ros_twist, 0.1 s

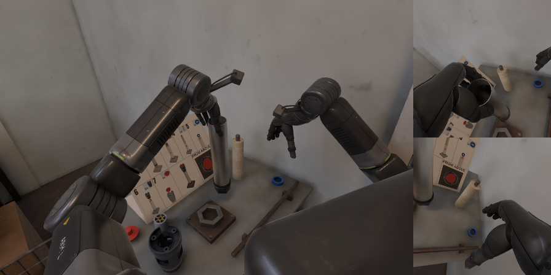R 502 -224 270, 0 0 -100, 100 0 0, 96, tips 15 -12 123, 21 106 124, 4 106 125, -13 107 122, -28 104 102. L 553 -32 361, 4 -28 -96, -95 29 -12, 48, tips 16 -16 125, 21 -78 125, 3 -79 126, -13 -71 121, -27 -72 109. Base. Camera 4 177 665, 83 -25 -50, -33 -94 -7

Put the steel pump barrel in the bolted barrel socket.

right_twist: {linear: {x: 0.001, y: 0.003, z: 0.000}, angular: {x: 0.00, y: 0.00, z: 0.00}}
right_gripper: {position: 0.096}
right_thumb: {thumb_x: 0.000, thumb_y: 0.000, thumb_z: 0.000}
right_index: {index_x: 0.000, index_y: 0.000, index_z: 0.000}
right_middle: {middle_x: 0.000, middle_y: 0.000, middle_z: 0.000}
right_ring: {ring_x: 0.000, ring_y: 0.000, ring_z: 0.000}
right_little: {little_x: 0.000, little_y: 0.000, little_z: 0.000}
left_twist: {linear: {x: -0.139, y: 0.170, z: -0.017}, angular: {x: -0.05, y: -0.15, z: -0.35}}
left_gripper: {position: 0.033}
left_thumb: {thumb_x: 0.000, thumb_y: 0.000, thumb_z: 0.000}
left_index: {index_x: 0.000, index_y: 0.000, index_z: 0.000}
left_middle: {middle_x: 0.000, middle_y: 0.000, middle_z: 0.000}
left_ring: {ring_x: 0.000, ring_y: 0.000, ring_z: 0.000}
left_little: {little_x: 0.000, little_y: 0.000, little_z: 0.000}
cmd_vel: {linear: {x: 0.000, y: 0.000}, angular: {z: 0.00}}
